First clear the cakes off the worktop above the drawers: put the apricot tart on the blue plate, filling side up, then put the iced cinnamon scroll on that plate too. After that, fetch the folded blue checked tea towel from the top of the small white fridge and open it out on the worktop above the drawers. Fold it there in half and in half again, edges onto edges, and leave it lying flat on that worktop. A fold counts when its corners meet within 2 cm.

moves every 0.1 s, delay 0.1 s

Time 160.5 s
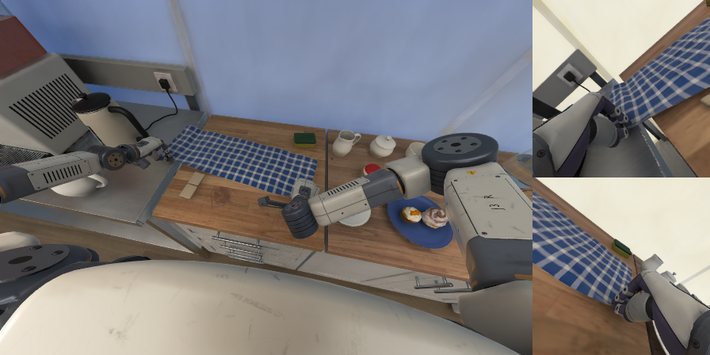C556 R525640327509596526530473591000t515539626i524548625m506550626r490543556l478542551e587566304 L392638372509596527470528409000t516464625i526451625m506450626r490457556l478458551e360557270

hold
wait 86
L499501501500500500500
hold
hold
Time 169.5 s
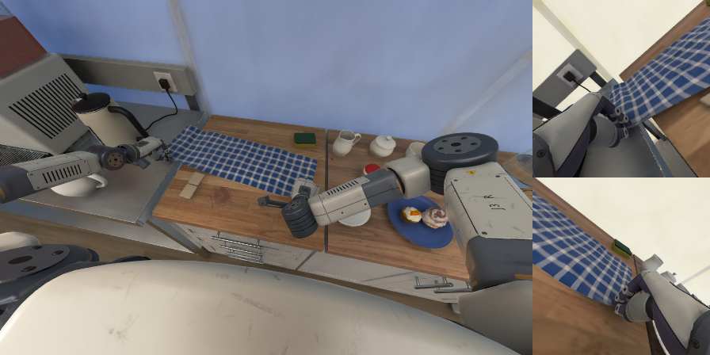C556 R525640327509596526530473591000t515539626i524548625m506550626r490543556l478542551e587566304 L392638371509596527470528409000t516464625i526451625m506450626r490457556l478458551e360557270

hold
hold
Rt504534483i495487493m498486491l500500501 Lt503467484i493515493m499514491r500500501
Rt502515493i500503501m500500497r500499502 Lt501484494i497501499m500499497r500502504l500501501
Rt500487499i501522502m500521500r500499505l501498505 Lt499510499i499481501m501482500r500504505l500501504
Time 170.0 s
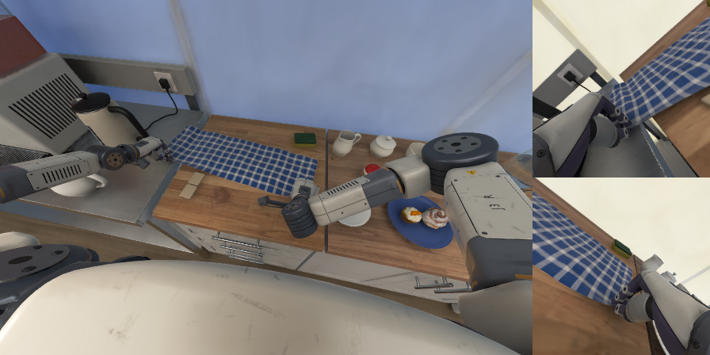C556 R525640327509596526530473591000t515539625i524549625m507551626r490543556l478542551e587565304 L392638371509596527470528409000t516464625i526451625m506450626r490457556l478458551e361557269

Rt500474500i501528501m500525501r500498505l501498508 Lt499523500i500468501m501471500r500502508l501502505
Rt499469500i499526499m499523500l501498507 Lt499530500i499470499m500472500r500501506l500501504
Rt500481500i498515498m499516500r500500502 Lt499527500i499482499
Ri499507498m499508499r500500502 Lt500522499i499495499m500494500r500500502l500500502
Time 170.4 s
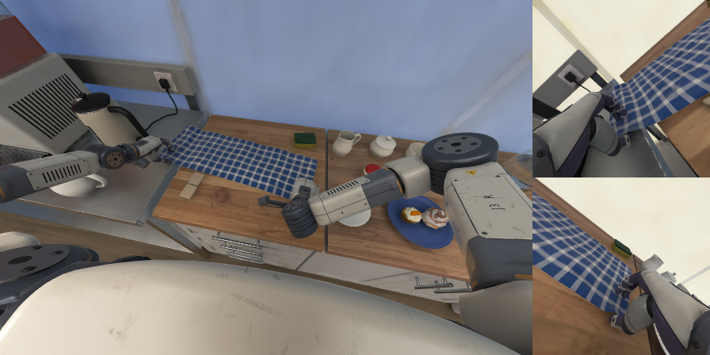C556 R525640327509596526530473591046t515515625i525577626m507576625r490541561l479539558e587565304 L392638372509596527470529409042t515478624i525421626m506421625r490460564l478460556e360557269

R499501501i500503500m500504500l500500501 Lt500518499r500500502
R499501501i500502500r500500502 Lt500516499
Rr500500502 Lt499515500l500500501
Rt501499500 L500506498t499512500
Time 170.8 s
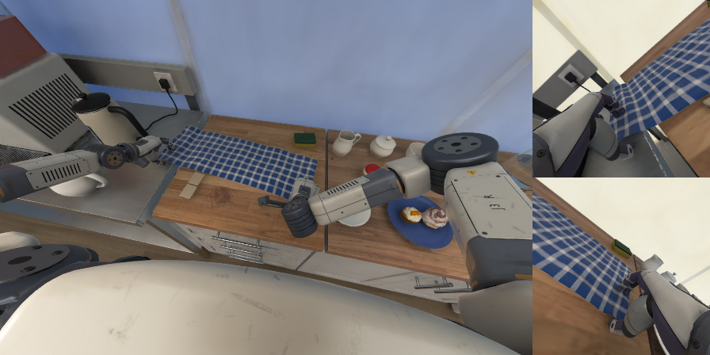C556 R525640327509596526530473591054t514513624i524581625m506582625r490541564l478539560e587565304 L392637372509596527470529409055t516488623i524418626m506418626r490460566l478460558e360557270

R499500501 L500508498499500500500
R499499501r500499501 Lt500509500l501500501
R499498501 L499507498t500508501
R499498501r500499501 L499505498499501500500
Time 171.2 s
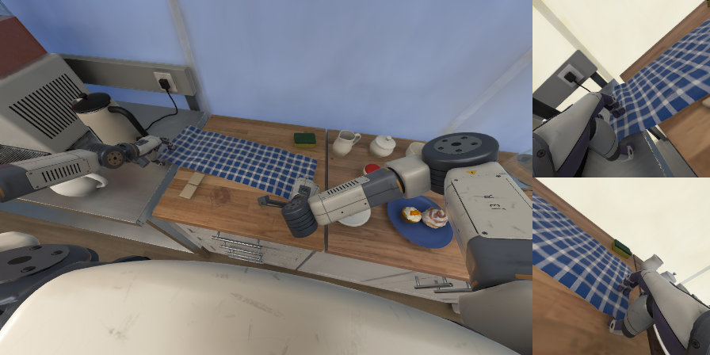C556 R525640327509596526530473591054t515512624i524581625m506582625r490541565l478539560e587565304 L392637372509596527470528409057t515490623i524418626m506418626r490460566l478460559e360557270

R499498501 L500503498l500501501
R499497501 L500500499
R500495500e499493502 L500496499
R500489500e497482505 L501489499t500505500
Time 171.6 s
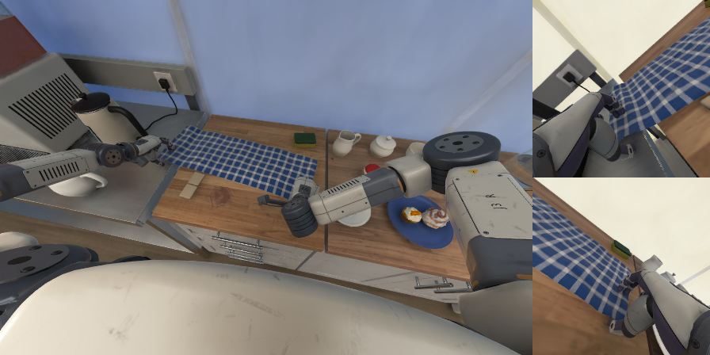C556 R525638327509596526530473591055t515512624i524581625m506582625r490540566l478539560e587565304 L392637371509596525470527409060t515493624i524418626m506418626r490460566l479461560e360556269

R500478500e497475505 L503477500t500499501
R498468501500499500500e500473503 L506466500t500493501
R495462502499497500500e504471501 L512461502500503501500t500492500
R490464505498493500500 L518463505499508502500
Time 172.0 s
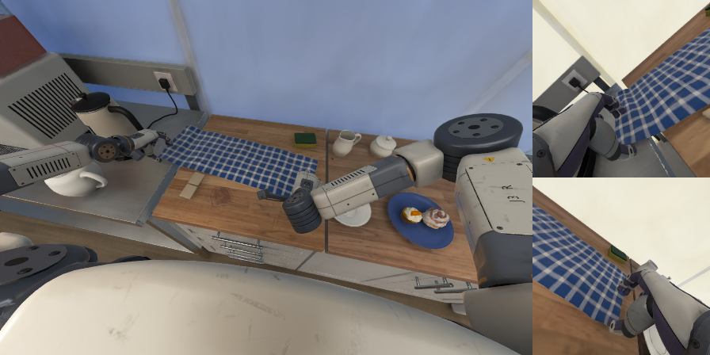C556 R524629327509596526530473592055t515512624i524581625m506582625r490540566l478539560e587557305 L394627371509596525469527409060t515493625i524418626m506418626r490460566l478461560e360553267

R482475510497488500500 L526476510498514503500t500496500
R476488513496484499500 L530489514497517503500
R473495515495483499500 L533497516497519503500t500499500
R472496515495482499500 L533498517497520503500
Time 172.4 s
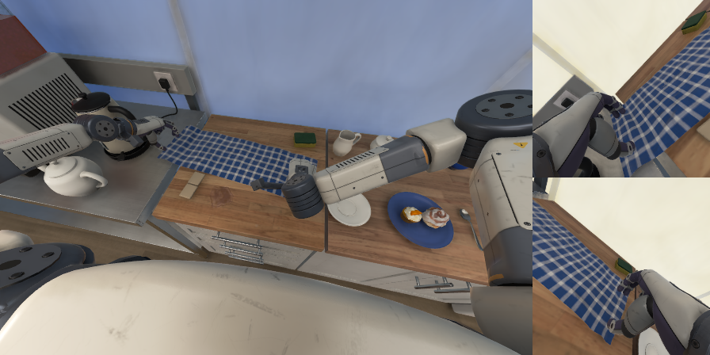C556 R517620331506597522513477596055t515512624i524581625m506582625r490540566l478539560e587547306 L404618375509597521452523415055t515488625i524418626m506418626r490460566l478461560e360554270

R473496514495482499500 L533498516497519504500
R474496513496482499500 L533497515497519504500
R474497514496483500500 L533498515497519504500
R473497514495483500500 L533498516497520504500
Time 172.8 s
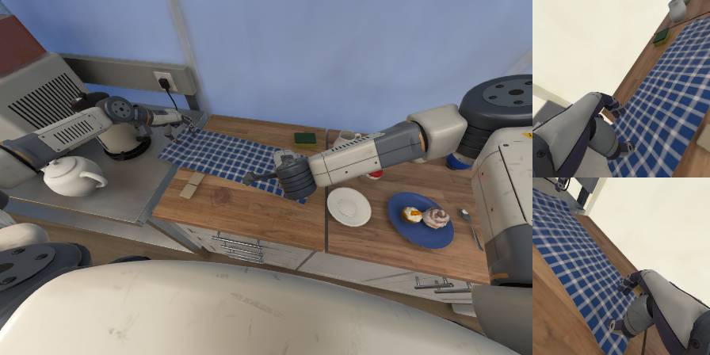C556 R507619336503598518492483598055t515512624i524581625m506582625r490540566l478539560e584542306 L415618380509598515433517428054t515487624i524418626m506418626r490460566l478461560e366563281

R473497514495482499500 L532499516497519504500
R473497514495482499500e492498503 L533498516497519504500e528509536
R473497514495482500500e491500503 L533498515497519504500e531506537
R473497514495482500500 L533498515497519504500e534504537
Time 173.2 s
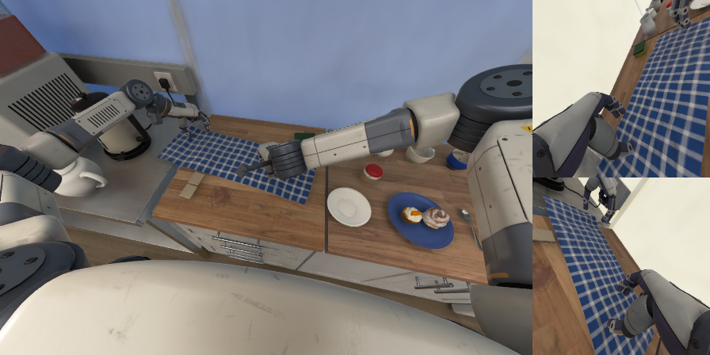C556 R495618341501599510466491594055t515512624i524581625m506582625r490540566l479539560e581539307 L430617387506599508414510451054t515488624i524418626m506418626r490460566l478461560e376569295

R473497514496483500500 L533499515497519503500e537503536
R473497514496483499500 L533499515497519503500
R472499514496482499500 L533501514498519504500
R471502513496482500500 L534504512498518504500
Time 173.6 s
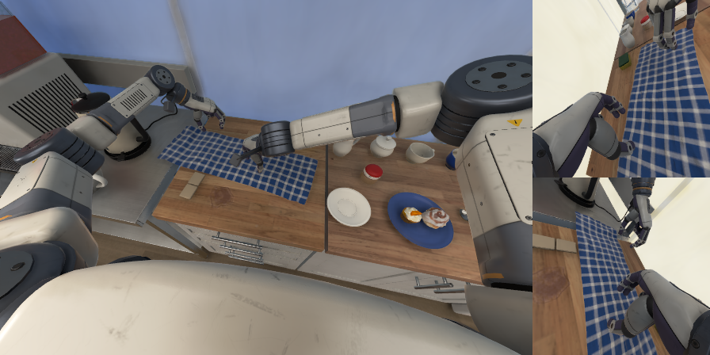C556 R486617346500600505447496585055t515512624i524581625m506582625r490540566l479539560e575537309 L441617392504600503404505472054t515488624i524418626m506418626r490460566l478461560e390570310

R469507512497482500500 L535509509498518503500
R469513510498482500500 L535514506499516502500
R468518508500482500500e475524506 L534519503500515501500
R468521507500483500500e479539505 L533522500500514501500
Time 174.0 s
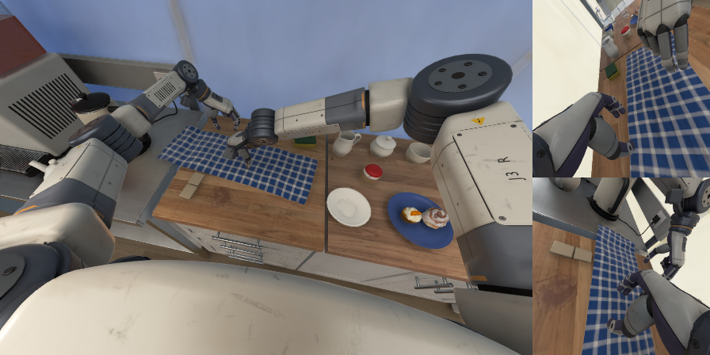C556 R472620351500600500426501567055t515512624i524581625m506582625r490540566l479539560e564538311 L456621396500600500400500498054t515488624i524418626m506418626r490460566l478461560e408570321

R469522506500484500500e479547503 L532522498500513500500
R473522506500486500500e482548499 L529520498500511500500
R479517505501489500500e485541497 L522517498500509500500
R486511503501493500500e489528497 L514511499500506500500
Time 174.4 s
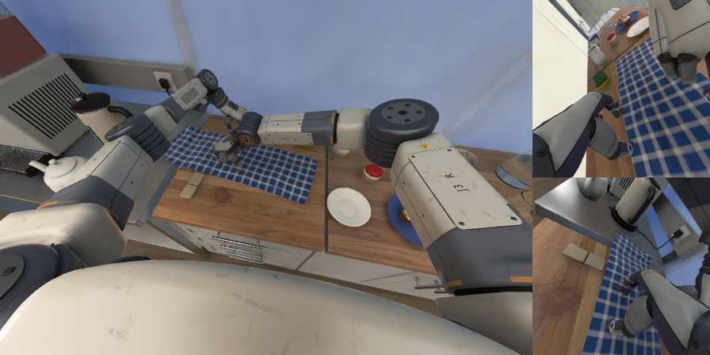C556 R461628353500600499415501552055t515512624i524581625m506582625r490540566l479539560e555555312 L467628396500600500401500514054t515488624i524418626m506418626r490460566l478461560e422572326

R493505501501496500500
L501501500
R500500500
hold
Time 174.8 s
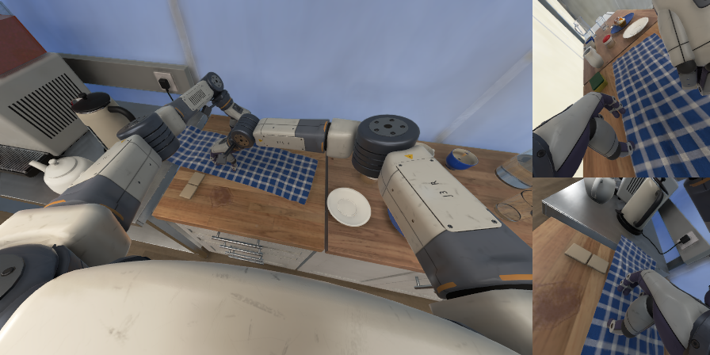C556 R458631354500600500411500546055t515512624i524581625m506582625r490540566l479539560e552562312 L471631395500600500402500519054t515488624i524418626m506418626r490460566l478461560e428572327

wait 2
R501500500
R501500499
R501500499
hold
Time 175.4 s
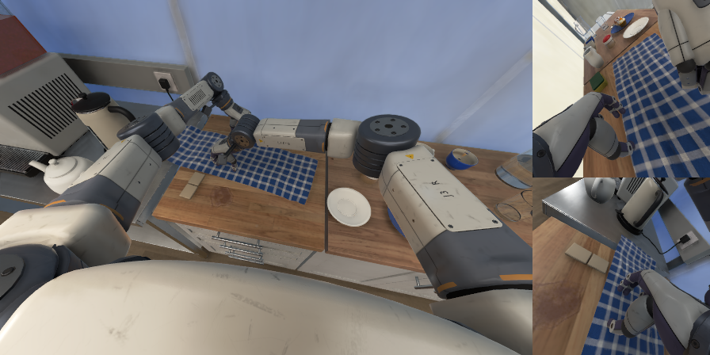C556 R458631354500600500411500546055t515512624i524581625m506582625r490540566l479539560e553562312 L471631396500600500402500519054t515488624i524418626m506418626r490460566l478461560e428572327

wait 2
R500505500 L501505499
R499512499 L502512499
R499520498 L503520498
R499525498 L503525498
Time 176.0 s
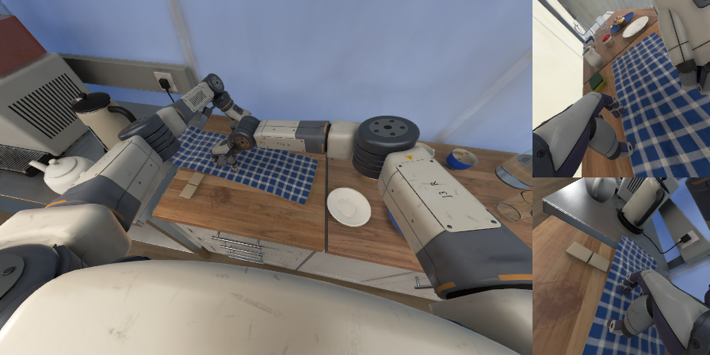C556 R458633353501600500411500546055t515512624i524581625m506582625r490540566l479539560e552563311 L471633395500600500402500519054t515488624i524418626m506418626r490460566l478461560e429573327

R499525498 L502525498
R498521498 L502520499
R499513499 L501513499
R499508499 L500510499
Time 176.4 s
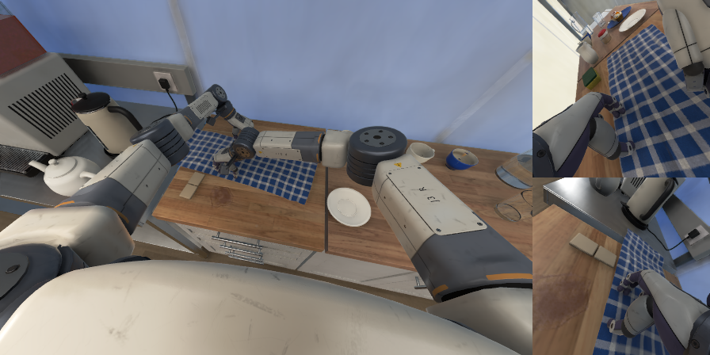C556 R457642353500600500411500546055t515512624i524581625m506582625r490540566l479539560e551568310 L472642395500600500402500519054t515488624i524419626m507419625r490460566l478461560e433576326

R500508500t500501500 L499509500
R501507501 L499507500i500499500
R501506501
Rt502501501 Lt501498500m500498501
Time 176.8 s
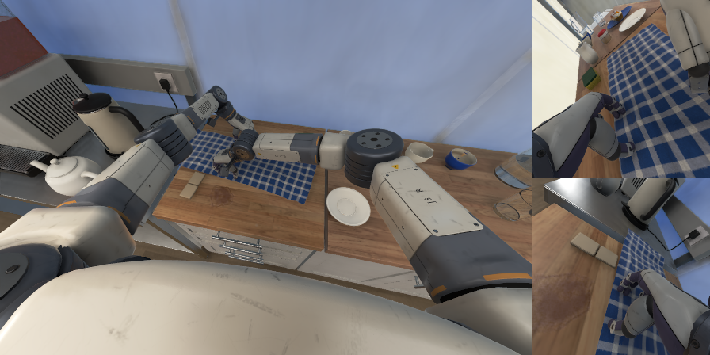C556 R457642353500600501411500546054t514512624i523581625m506581625r490540566l479539560e550569311 L472642395500600501402500519054t514489624i524420625m506420625r490460566l478461560e434576327

R501505501499500500500m500500501 L499506500i500498500
Rm500501501 Lt501497500m500497501
hold
Rt502501500i501500501
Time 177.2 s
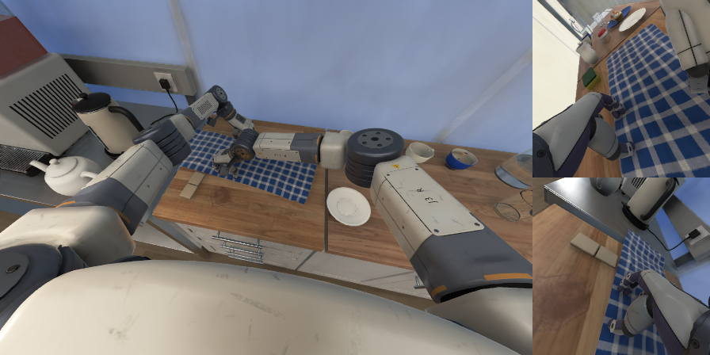C556 R457642353500600500411500546054t514512625i523581625m506581625r490540566l479539560e550569311 L472642395500600500402500519054t515489624i524419625m506420625r490460566l478461560e434576327

Rt503501500 Lm500497501
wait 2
Rt501505499i500495499m500495500 Lt501494500i500505500m500504501
Rt500505500
R501505501i500494500m500495500 Lt500495500i500505500m500505500
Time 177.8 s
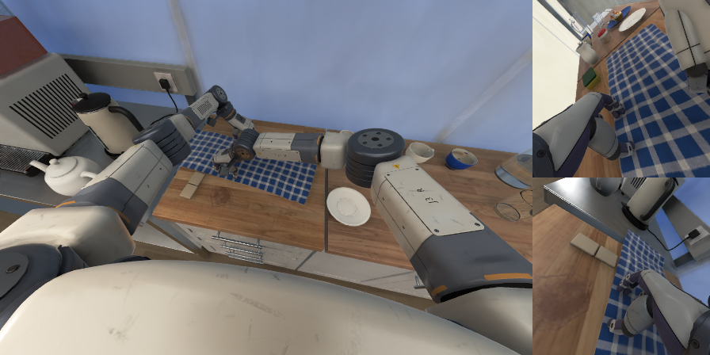C556 R457642353500600500411499546053t515513625i524580626m506581625r490540566l479539560e550569311 L472642395500600500402500519053t515488624i524419625m506420625r490460566l478461560e434576327

Rt500505500i500495500m500495500 Lt500495500i500505500m500505500
Ri500495500m500495500 L498505500i500505500m500505500
Ri500494500m500495500 Li500505500m500505500
Rt500505500i500495500m500495500 L498506501t500496500i500505500m500504500
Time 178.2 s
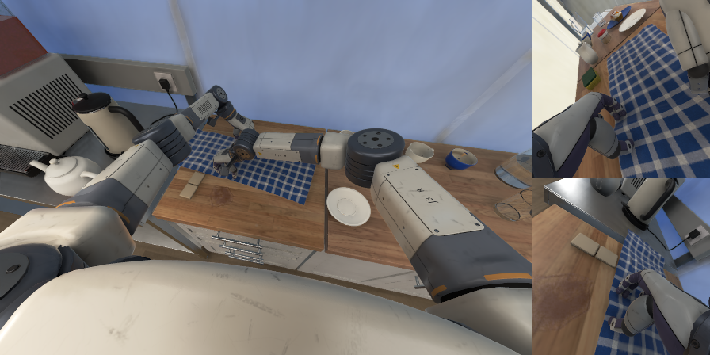C556 R457642353500600500411500546043t515516624i524574625m506574625r490540566l479539560e550569311 L472642395500600500402500519043t515483624i524426625m506426625r490460566l478461560e434576327

Ri500495500m500495500 Lt500495500i500505500m500504500
Rt500505500i500495500m500495500 Li500505500m500504500
Rt500505500i500495500m500495500 Lt500495500i500505500m500504501
Rt500505500i500495500m500495500 Lt500495500i500505500m500504501
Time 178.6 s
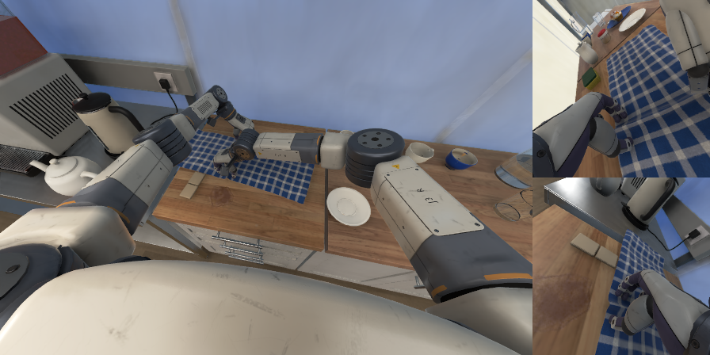C556 R457642353500600500411500546034t515519624i524568625m506568625r490540566l479539560e550569311 L472642395500600500402500519035t515480624i524431625m506431625r490460566l478461560e434576327

Rt500505500i500495500m500495500 Lt500495500i500505500m500504500
Rt500506500i500495500m500495500 Lt500494500i500505500m500505500
Rt500506500i500495500m500495500 L499505500t500494500i500505500m500505500
Rt500506500i500495500m500495500 Lt500494500i500505500m500504500
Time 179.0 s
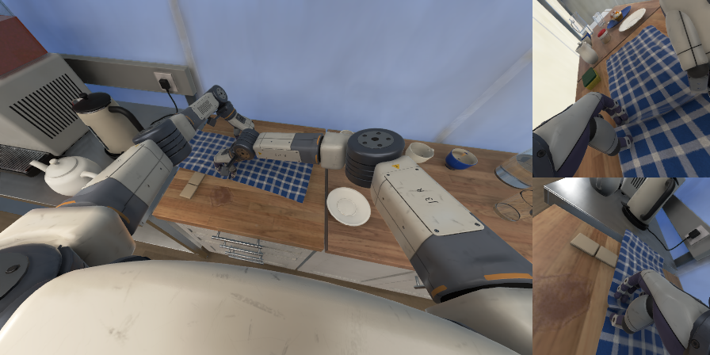C556 R457642353500600500411500546026t515522625i524563625m506563625r490540566l479539560e550569311 L472642395500600500402500519027t515477625i524435625m506435625r490460566l478461560e434576327

Rt500506500i500495500m500495500 Lt500494500i500506500m500505500
Rt500507500i500495500m500495500 L499506501t500494500i500506500m500505500
Rt500507500i500495500m500495500 Lt499493499i500506499
R500505501t500507500i500495500m500495500 Lt499492499i500507499m500505500
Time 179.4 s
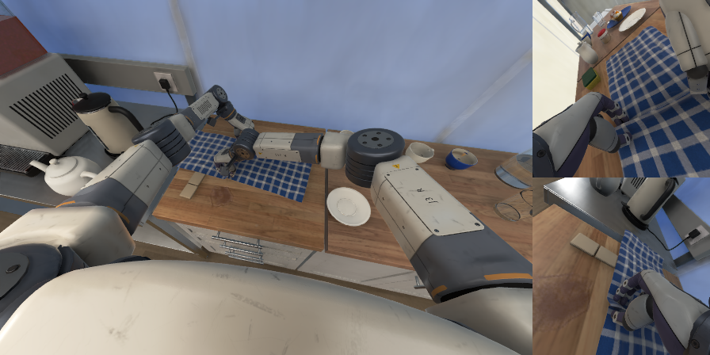C556 R457642353500600500411500546015t515528625i524557626m506558625r490540566l479539560e550569311 L472642395500600500402500519017t516472625i524441626m506441625r490460566l478461560e434576327

R500505501t500507500i500494500m500495500 Lt499497499i500506500m500505500
Rt501503499i500494499m500494499 Li499505500m500505500
Ri499493498m500494499 L498506500i499506499m500501500
Rt501506498i499497499 Lt499492499i499503499m500502499
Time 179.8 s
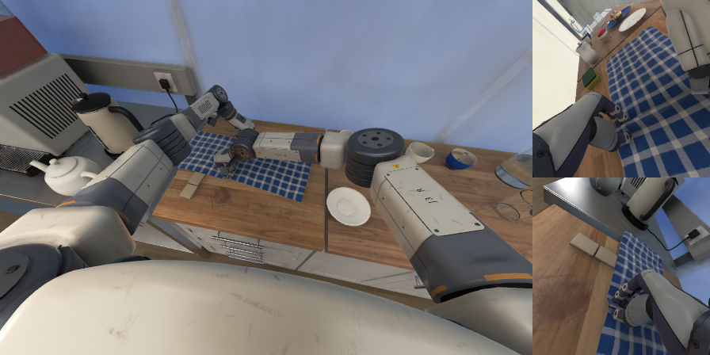C556 R457642353500600500411500546007t514531626i525552626m506553626r490540566l479539560e550569311 L473642395500600500402500519009t516470625i524448626m506446626r490460566l478461560e434576327

Rt501518496i498494498m499495497r500500499l500500499 Lt501480494i498508496m499507496r500500497l500500498
R501505500t503530490i496488495m499491494r500500497l501500497 Lt502469488i496513494m499513493l501500497
Rt505539483i495483492m498486491 Lt503466485i495516492m499515492r500500497
Rr500500497 L499505501r500500497l501499497
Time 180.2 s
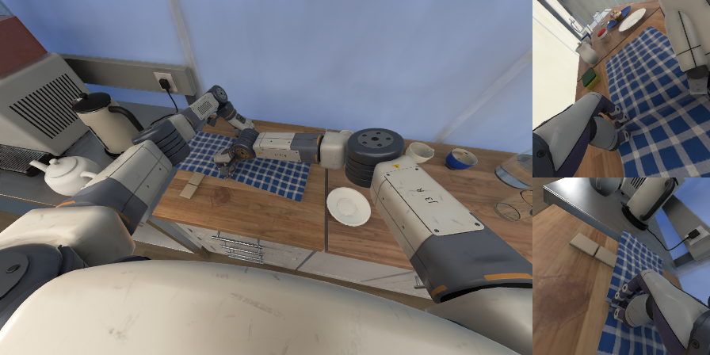C556 R457642353500600500411500546002t513533625i524550626m506551625r490540565l479539559e550569311 L472642395500600500402500519002t516466624i524450625m506449624r490460564l479461558e434576327

Ri495483492r500500497l501500497 Lr500500497
Li495516493r500500497l501500498
Rr500500497 Lr500500497l500500498
Rr500500497l500500498 Ll500500498
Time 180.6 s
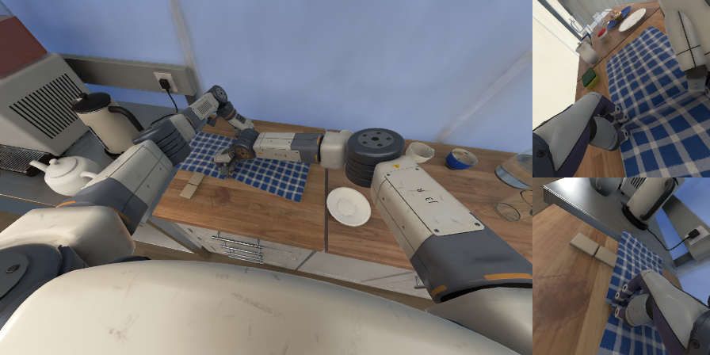C556 R457642353500600500411500546001t513534625i523550626m508551625r490540561l479539556e550569311 L472642395500600500402500519000t516465624i524450625m503451623r490460561l479460555e434576327

Rl500500498 Lt504468485i497518492r500499497l500500498
R500504500r500501498 L499504501l500499498
R500498500l500501498e503503499 L499498501
R500490500r499501499e505504499 L499490501i497518492r499499499
